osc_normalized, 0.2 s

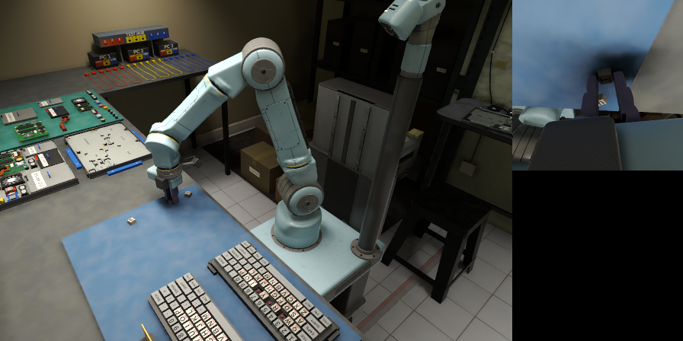R 372 -212 881, -1 1 -100, 31 -95 -1, 21. Camera 672 555 1508, -52 -65 -56, -78 62 1

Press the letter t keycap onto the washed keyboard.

[0.000, 0.000, -0.008, 0.000, 0.000, 0.000, 0.67]
